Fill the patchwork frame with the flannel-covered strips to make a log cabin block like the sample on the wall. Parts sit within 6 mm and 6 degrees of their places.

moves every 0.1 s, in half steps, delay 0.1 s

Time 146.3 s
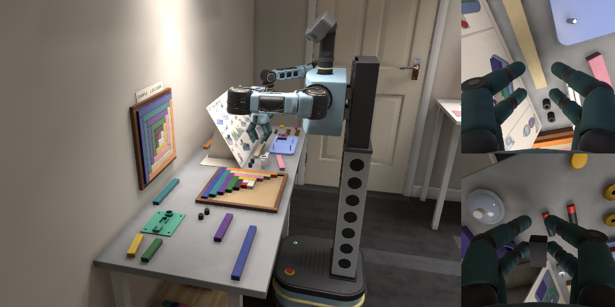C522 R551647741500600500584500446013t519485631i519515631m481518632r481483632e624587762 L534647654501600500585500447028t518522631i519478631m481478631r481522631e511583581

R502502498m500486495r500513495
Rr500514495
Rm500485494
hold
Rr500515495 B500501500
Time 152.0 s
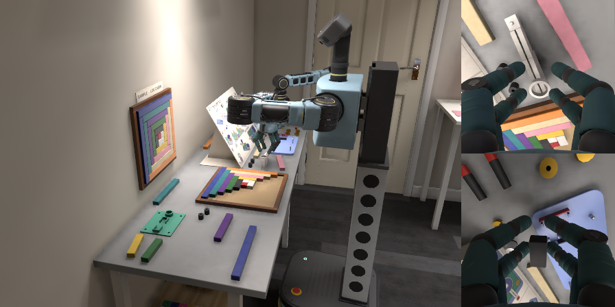C522 R564648709500600500580500439013t519485631i519515631m481517632r481483632e639587725 L541647623501600500580500440028t518522631i519478631m481478631r481522631e512583553

Rm500468483 B496509497
B496509497
Rm500468482r500531483 B496509497
Rr500532483 B496508497
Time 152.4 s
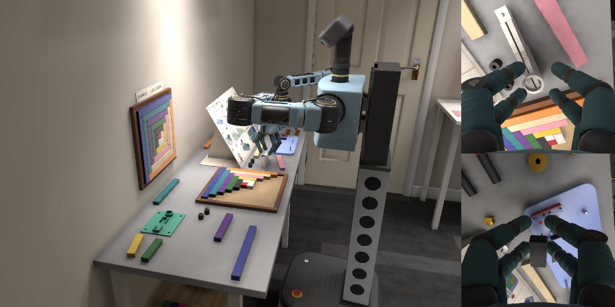C522 R565648705500600500579500439013t519485631i519515631m481517632r481483632e640587720 L541647620501600500580500439028t518522631i519478631m481478631r481522631e512583550

Rm500467482 B497506498
B498505499
Rr500532482 B499504499
Rm500467481
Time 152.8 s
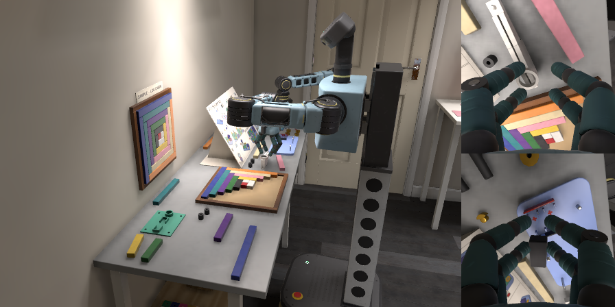C522 R566648703500600500579500438013t519485631i519515631m481517632r481483632e641587717 L542647617500600500579500439028t518522631i519478631m481478631r481522631e512583547

Rr500533482
Rm500466481 B499501500
B499502499
Rm500466480r500533481 B498503499
